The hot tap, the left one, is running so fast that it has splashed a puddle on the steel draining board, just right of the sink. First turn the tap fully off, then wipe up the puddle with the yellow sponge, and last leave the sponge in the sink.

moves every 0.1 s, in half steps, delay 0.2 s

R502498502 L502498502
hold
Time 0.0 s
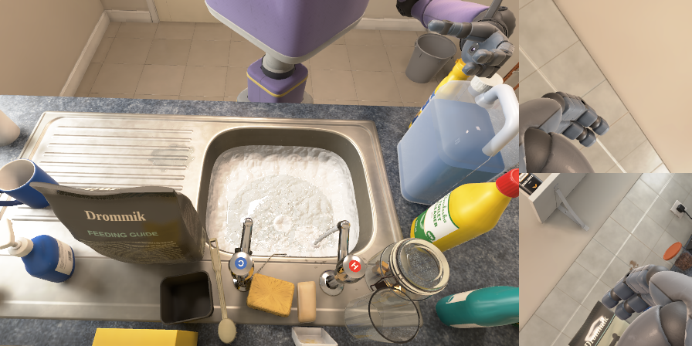C560 R440560417567495426427508432082t517489604i526592607m507592607e440610520 L577565344403483481479509597083t517511604i526408607m507408607e608601445

hold
hold
L500498502
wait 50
L486500500503500492500t500492501i500508500m500508500
L469504493509498483500t500496501i500503500m500502500
L452510484514494476500t500483504i500513501m500508501
L445516477518490475500t500495500i500505500m500505500
L457516481513488482500
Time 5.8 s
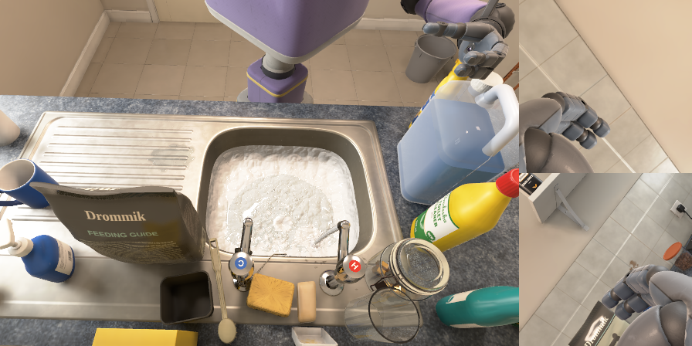C560 R440560417567495426427508432082t517489604i526592607m507592607e440610520 L572567342402492479479506598078t517506605i526413607m507413607e616594444

L473510490508490491500t500502498i500502499m500502499
L481508495505492495500t500497500i500505500m500502500e527464482
L481508493505492495500t500483501i500514499m500508500e500506486
L484506489505492495500t500501500i500499500m500499500e477542490
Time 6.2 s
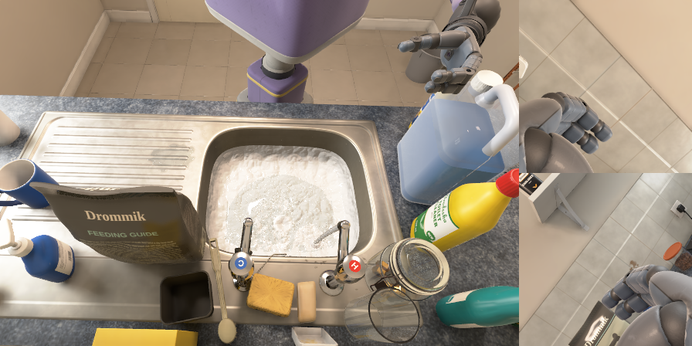C560 R440560417567495426427508432082t517489604i526592607m507592607e440610520 L564570338404505473473501596067t517500606i526418607m507418607e628581440

L486506490505490495500i500497500m500497500e461558492
L483512483507484495500e433586489
L476520476509476495500i500498500m500498500e404606482
L471526469509470497500e388602476
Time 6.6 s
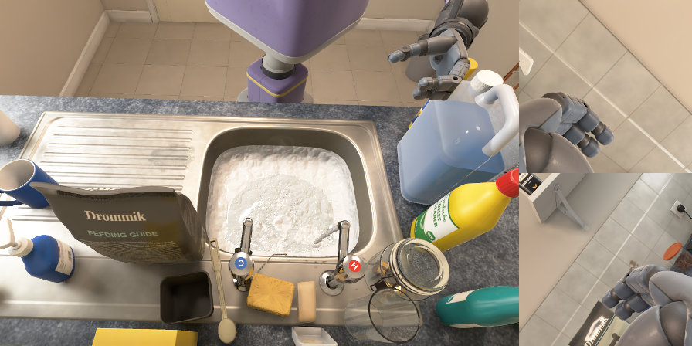C560 R440560417567495426427508432082t517489604i526592607m507592607e440610520 L561572336406509467467499594060t517496606i526421607m507421607e624587438

L473528467509464497500e383588475
L477528466508462499500e382572477
L481528466506462501500e392552480
L481528466506462503500e406536480
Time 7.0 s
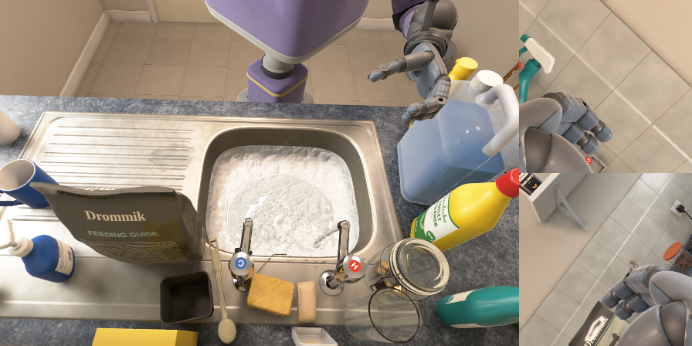C560 R440560417567495426427509432082t517489604i526592607m507592607e440611520 L555579327417514446445493583067t517501606i526419607m507419607e596611432

L483528465508462503500e417526476
L486526463510464502500e427520466
L484524461512464498500e439512453
L484520459517466495500e452506437
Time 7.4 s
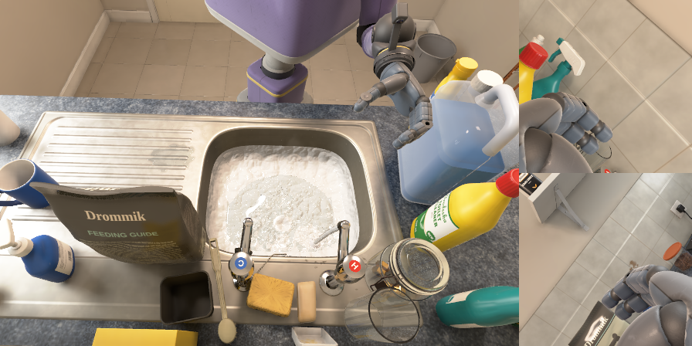C560 R440560417567495426427508432082t517489604i526592607m507592607e440610520 L551585319434516426424487564067t517501606i526419607m507419607e577617427

L485516455521470493500e466498421
R502498502 L485514455525472494500e478492409
L485510455528474492500e484484402
L485506455528478490500e471480406
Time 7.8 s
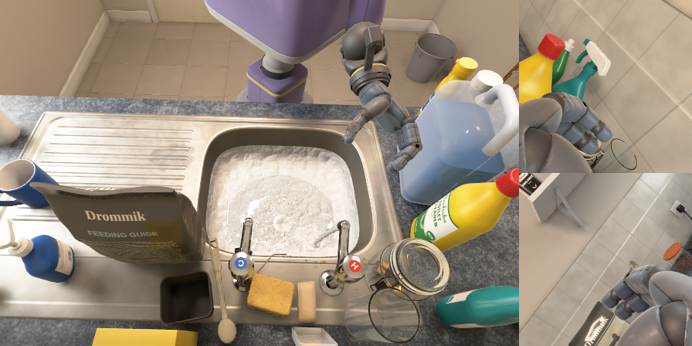C560 R440560417567495426427508432082t517489604i526592607m507592607e440610520 L548590309454528416411482542067t517501606i526419607m507419607e570618411

L487502455530482489500e449476415
L487500457534486489500e431470424
L487498457534488489500
L486496459534488489500
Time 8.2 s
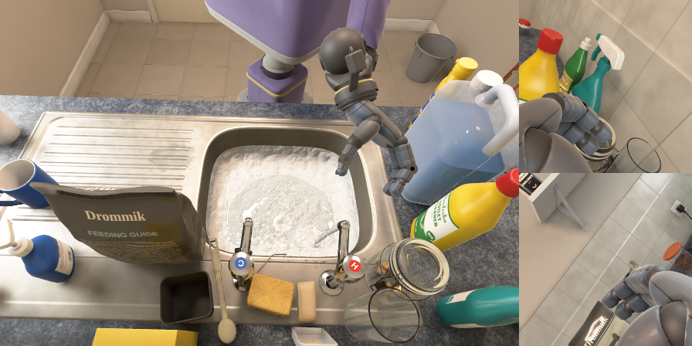C560 R440560417567495426427509432082t517489604i526592607m507592607e440611520 L545593299470549418405481523067t517501606i526419607m507419607e560613393

L488496460534490489500
L488494460536492490500
L490494460536494490500
L490492460536496490500
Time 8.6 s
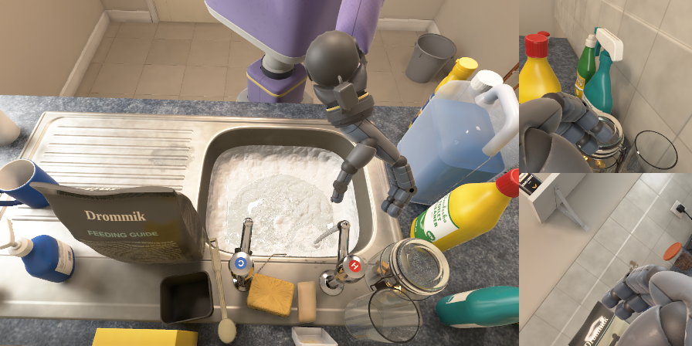C560 R440560417567495426427508432082t517489604i526592607m507592607e440610521 L542593290481571432402484511067t517501606i526419607m507419607e550602377

L492490462536496490500e455430444
L490490464536496490500e454424448
L488492464536498490500
L493498466534498491500
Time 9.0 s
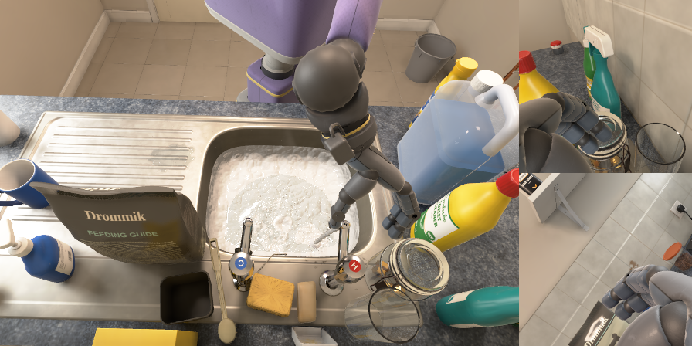C560 R440560417567495426427508432082t517489604i526592607m507592607e440611521 L540592282489588453401490503067t517501606i526419607m507419607e541588365

L497514479532498493500
L500528490528498492500
L500530498521500493500
L500522502515500496500
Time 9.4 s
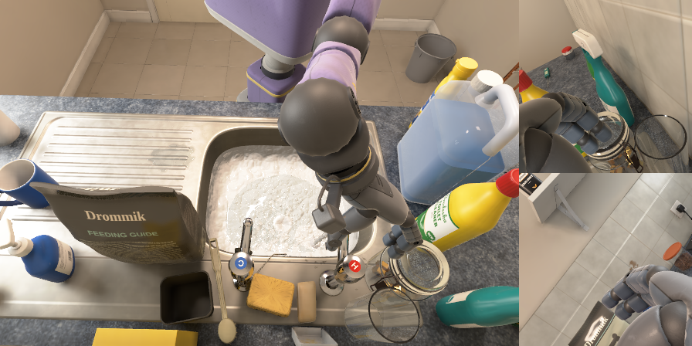C560 R440560417567495426427508432082t517489604i526592607m507592607e440611521 L539595276496597477400495500067t517501606i526419607m507419607e538572356

L502510502
L502502502502500500500
L501498504
hold
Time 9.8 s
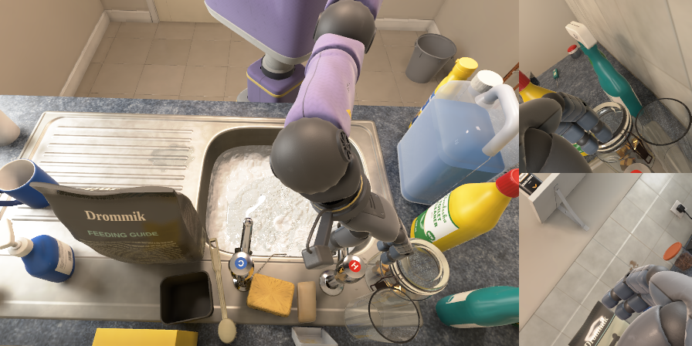C560 R440560417567495426427508432082t517489604i526592607m507592607e440611521 L539599276498599486400498499067t517501606i526419607m507419607e537568355

hold
hold
hold
L501494504
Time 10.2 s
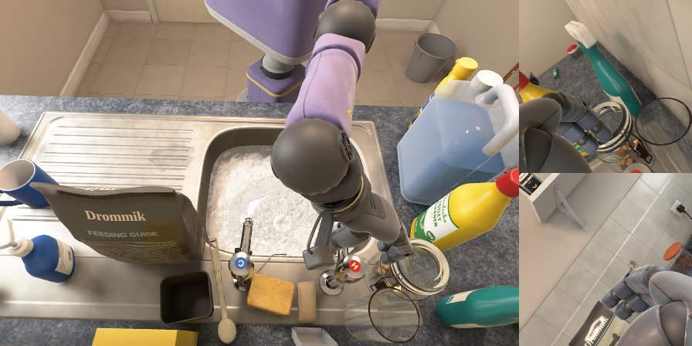C560 R440560417567495426427508432082t517489604i526592607m507592607e440611521 L539599276498599486400498499067t517501606i526419607m507419607e537568355

L501494506
hold
hold
hold
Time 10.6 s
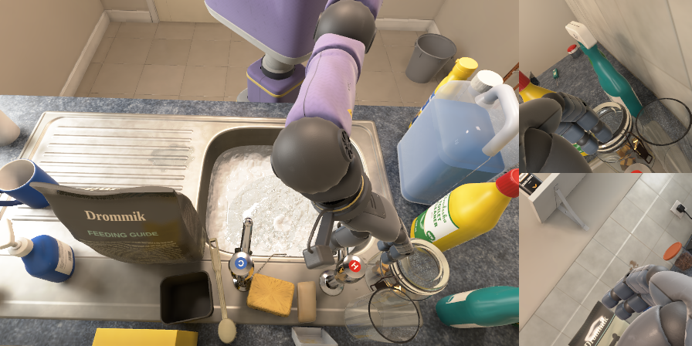C560 R440560417567495426427508432082t517489604i526592607m507592607e440611520 L539599276498599486400498499067t517501606i526419607m507419607e537568355

L507514497502510498500t500497500i500503500m500503500
L511534492507518497500t500495500i500505500m500505500
L514550490509522495500
L511556492507520497500t500496500i500505500m500505500
